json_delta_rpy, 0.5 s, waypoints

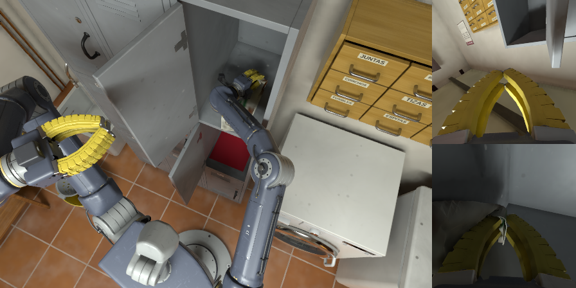R 799 172 1270, 94 -11 -33, 33 -4 94, 1. L 193 178 1763, 90 -43 3, 41 89 17, 0. Camera 131 -128 2229, 31 25 -92, 60 -80 -1

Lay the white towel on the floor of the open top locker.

{"right": {"position": {"x": 26.3, "y": 1.1, "z": -10.1}, "rotation": {"roll": 0.8, "pitch": 0.4, "yaw": -6.2}, "grip": 0.00}, "left": {"position": {"x": -0.1, "y": -0.3, "z": -0.1}}}
